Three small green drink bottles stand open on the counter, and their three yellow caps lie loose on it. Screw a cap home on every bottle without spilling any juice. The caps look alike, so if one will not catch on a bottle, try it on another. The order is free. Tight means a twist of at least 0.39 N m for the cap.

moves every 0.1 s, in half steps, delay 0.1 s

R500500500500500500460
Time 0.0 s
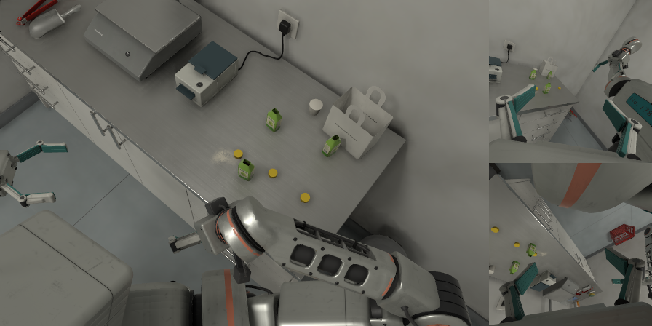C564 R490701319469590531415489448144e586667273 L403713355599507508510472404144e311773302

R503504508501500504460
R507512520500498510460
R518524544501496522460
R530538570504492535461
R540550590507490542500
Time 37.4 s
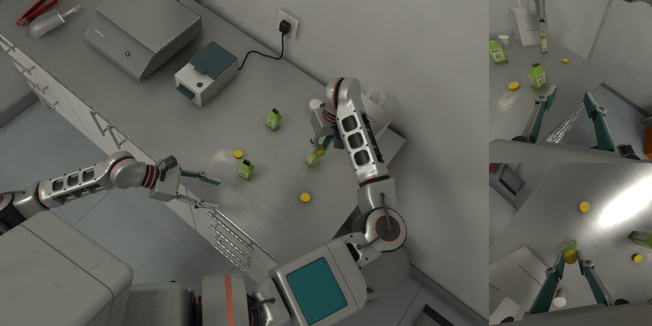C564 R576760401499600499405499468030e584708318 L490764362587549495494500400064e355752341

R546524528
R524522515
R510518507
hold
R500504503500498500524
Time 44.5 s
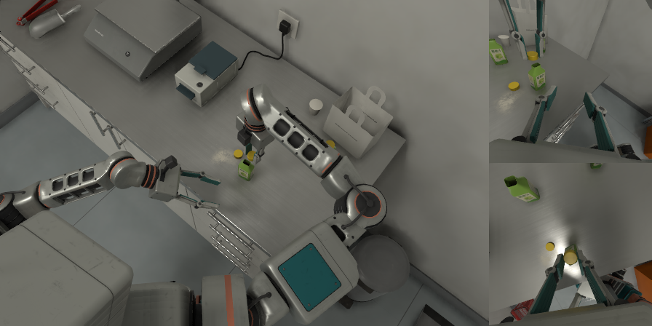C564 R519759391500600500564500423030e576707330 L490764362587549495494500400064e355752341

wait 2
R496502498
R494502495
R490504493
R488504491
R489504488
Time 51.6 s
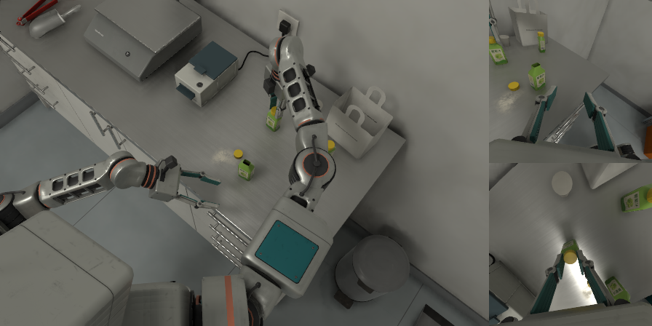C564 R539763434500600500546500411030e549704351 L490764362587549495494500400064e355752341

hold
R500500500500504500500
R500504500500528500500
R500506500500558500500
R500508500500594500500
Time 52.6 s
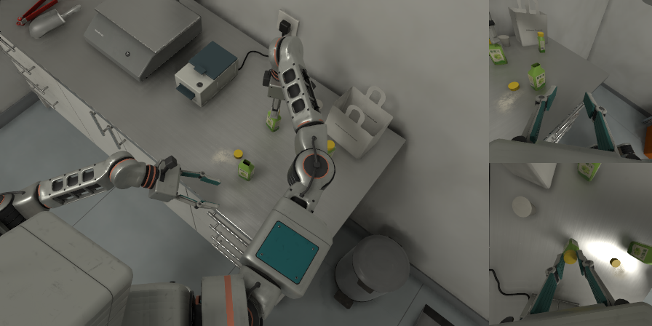C564 R539763434500600500459500409030e549706351 L490764361587549495494500400064e355752341

R502510499500652500500e498526504
R502510499498652501500
R500510500498652501500
R500510500498652501500
R500510500500650500500e500510500
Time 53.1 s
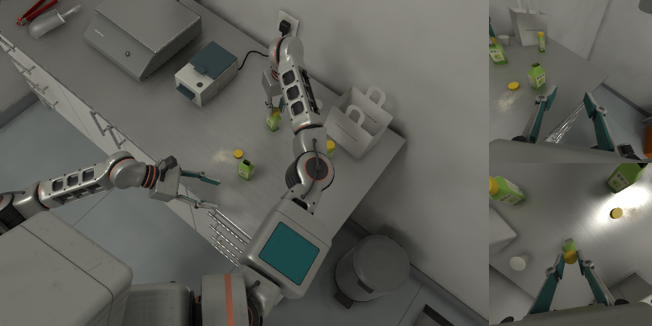C564 R539763434500600500400500498030e549710352 L490764361587549495494500400064e355752340

R500510500500650500500e502504499
R500510500500650500500e502502499
R500510500500652500500e500504500
R500510500500652500500e500506500
R500510500500652500500e500508500
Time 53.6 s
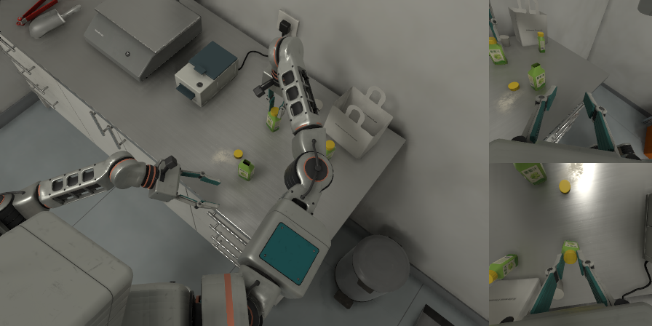C564 R539764434500600500438500578030e549710352 L490764361587549495494500400064e355752340

R498510501500652500500e500504497
R498510501500648500500e500506497
R498510501500630500500e500502500
R500510500500606500500e503500498
R500510500500570500500 Le495486506
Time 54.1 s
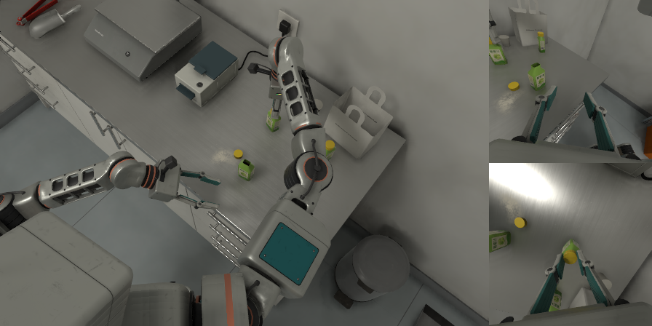C564 R539764434500600500530500596030e549710352 L490764361587549495494500400064e355752341

Le490472513
R501510502500518500500 L500500503500500500510e488462517
R501510502500516500500 L498500514500496500500e488466514
R501510502500522500500 L493502530500492500500
R498504501500522500500 L484504562500482503500
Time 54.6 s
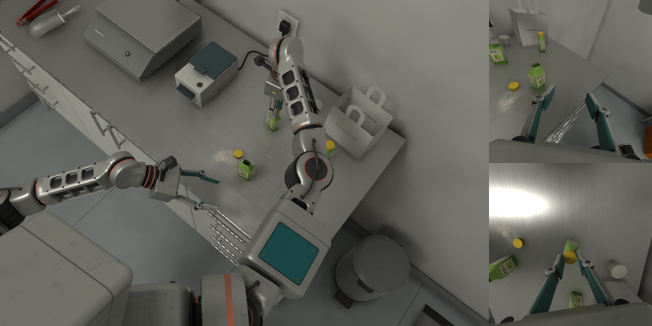C564 R539764434500600500553500585030e549709352 L490764362587549496495500400074e353747343

R498498501500514500500 L476506591500472503500
R483490498500492500500 L469504618500464503500
R462480493500470500500 L466504631501458502500
R431476484500440500500 L463504638500456500500
R400480477500412500500 L462504639500456500500
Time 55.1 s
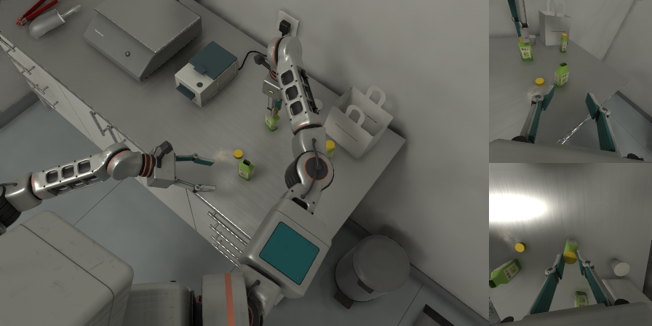C564 R535762434500600500548500588030e549708351 L484765384585550516518500402074e351745344

R380488473500392500500 L461504642502456499500e504490505
R368492471498382501500 L463504640502456499500e511490504
R364492469498380501500 L472508629502460499500e521494504
R363492468498378501500 L486514615503464498500
R366494468498380501500 L510524593502474499500
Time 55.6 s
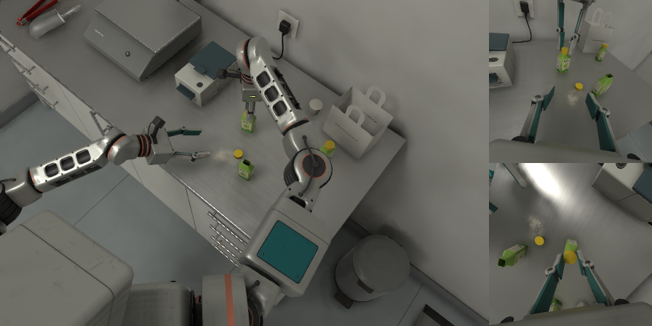C564 R512760429500600500481500598030e546706353 L478766409579549537542500409074e354743344

R370496470498384501500 L533532570502484499500
R389496476498400501500 L550538553
R413496480500422500500 L556538541
R445496486500452500500 L550534530
R472498493501474502500 L541526522
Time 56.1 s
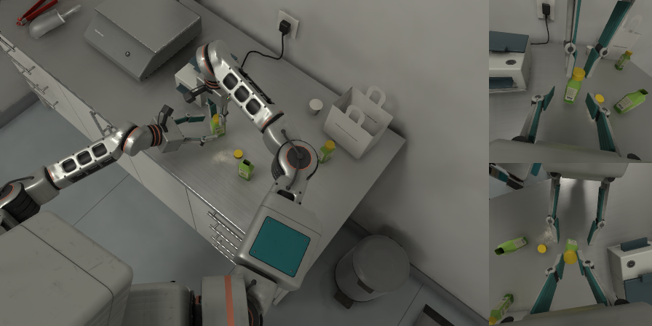C564 R489759423501600500421501561030e538703356 L486773422576549544550500414074e368744344

L527518512
hold
hold
hold
hold
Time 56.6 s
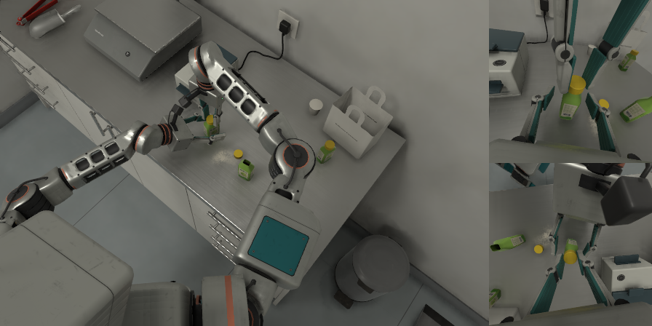C564 R488759423500600500418500557030e538703356 L489775424575549544550500414074e373744344

L502500499500500500460
L502500499500500500460
L500500500500500500460
L500500500500500500460
L500500500500500500463
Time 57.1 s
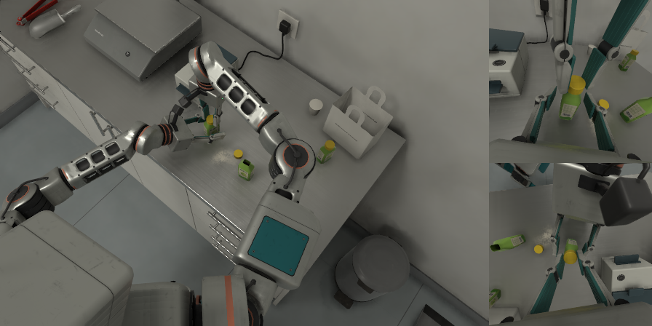C564 R488759423500600500418500557030e538703356 L489775424575549544551500414034e373744344

hold
hold
hold
hold
hold
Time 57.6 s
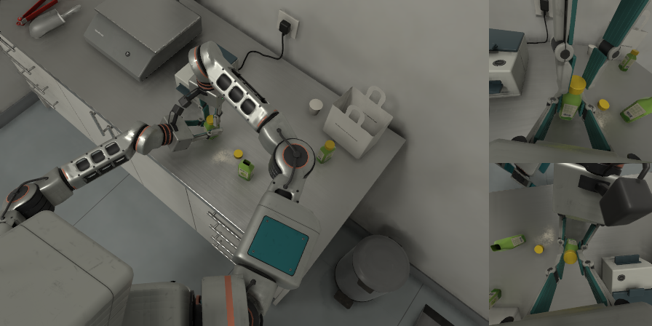C564 R488759423500600500418500557030e538703356 L489775424575549544551500414030e373744344

R500500500500508500500
R500500500500526500500
R500500500500544500500
R500500500500556500500
R500500500500560500500
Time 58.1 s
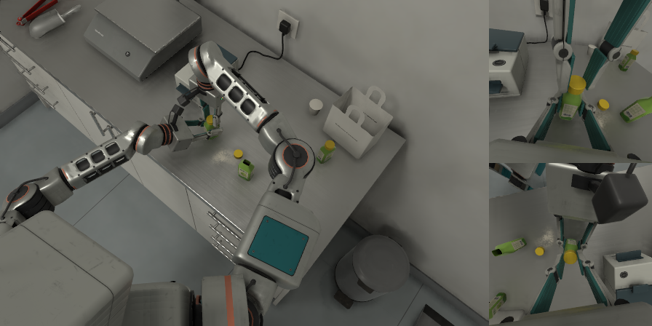C564 R488759423500600500430500571030e538704356 L489775424575549544550500414030e373744344

R500500500500560500500
R500500500501558502500
R498500501503554500500
R500498503502550499500e497514502
R498500501500546500500 Le500500500
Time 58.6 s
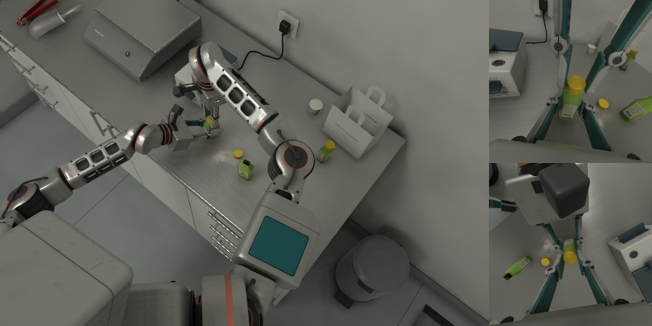C564 R488759423500600500457500590030e538706356 L489775424576549543550500413030e373744344

R498500501500540500500
R501498502501534502500
R500500500500528500500
R501502502500522500500
R500502503500516500500
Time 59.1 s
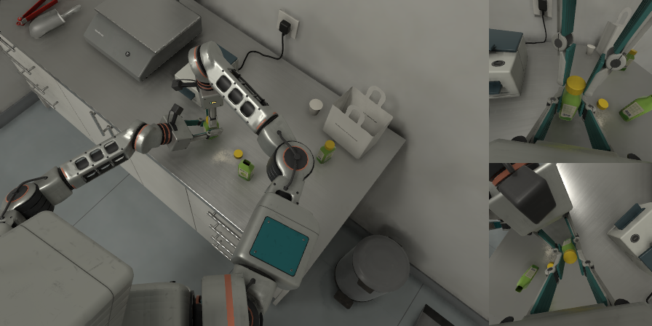C564 R488759423500600500480500598030e537707357 L489775424576549543549500413030e372744344

hold
hold
hold
hold
L500500500500500500500
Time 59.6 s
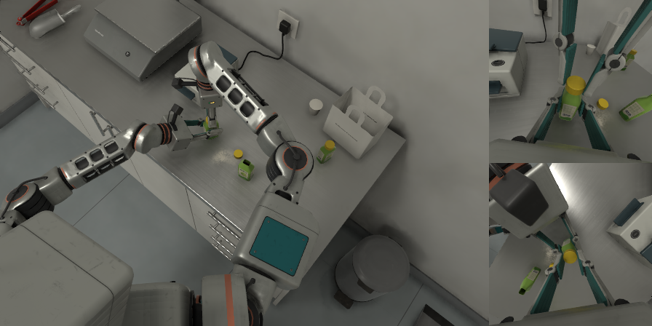C564 R488759423500600499483501598030e537707357 L489775424576549543549499413030e372744344

hold
hold
hold
L500500500500498500534
hold
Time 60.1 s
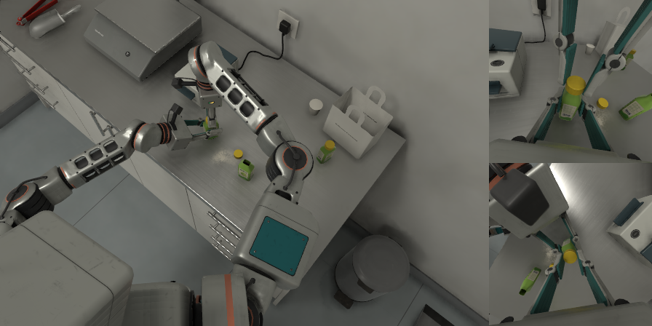C564 R488759423500600499483501599030e537707357 L489775424577549541548499412030e372744344

hold
hold
L498500501
L492494496501496502500
R504498499500496500500 L482486489
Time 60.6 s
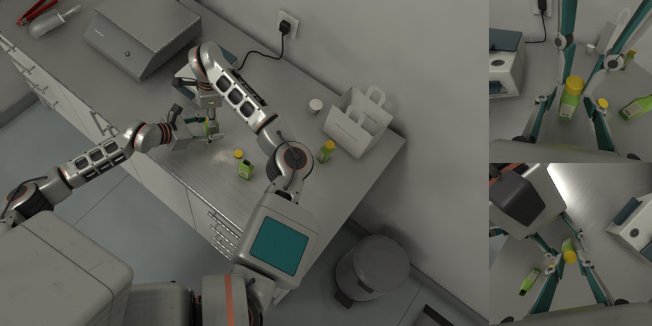C564 R488759423500600500484500599030e537707357 L489775424577549542549499413064e372744344

R515498504500484500500 L460474477503496500500
R533498508500466500500 L443462468
R562498513500438500500 L430456460
R587500520500412500500 L430454457
R608500524500392500500 L442460463
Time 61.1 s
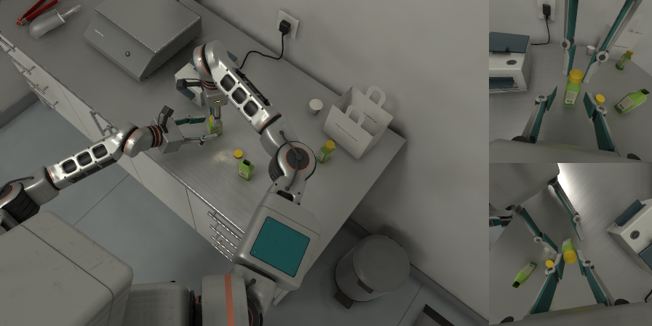C564 R494759424500600500464500593030e541705355 L480769419575548545551501414064e357744345

R619500526500382500500 L457470472
R626498528500376500500 L474484485
R626498528502372499500 L487492492
R627498530502372499500
R624500529502374499500
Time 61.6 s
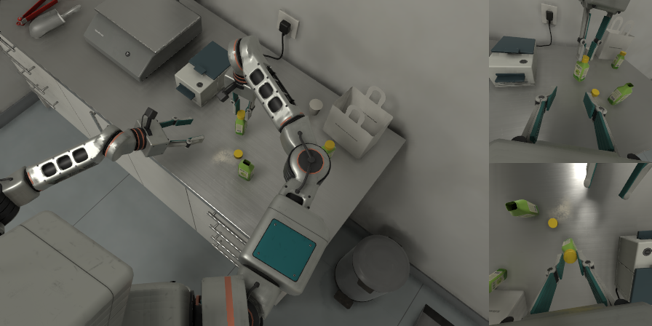C564 R519759430500600500404500530030e548701352 L473765414575548545551501414064e350743344

R618504527502382499500
R602510523500396500500
R575516516502422499500
R547522510502450499500
R524522505500472497500
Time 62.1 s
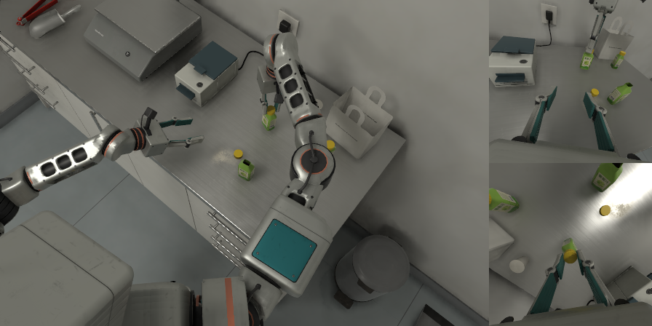C564 R537761434500600500405500469030e549700351 L473764414575548544550500414064e350743344

R511516502
hold
R500504500500498500524
hold
R500500500
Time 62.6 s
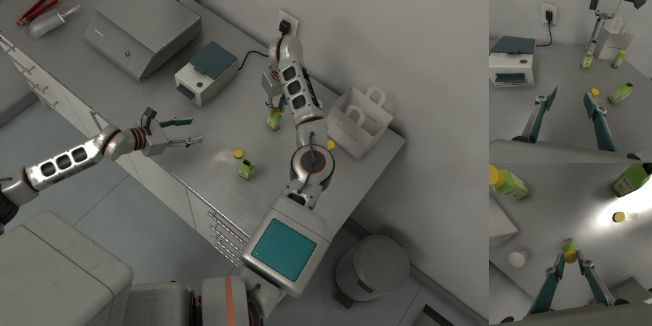C564 R539763435501600500408501460030e549701351 L473764414575548544550500414064e350743344

hold
hold
hold
R500498500
R500490500
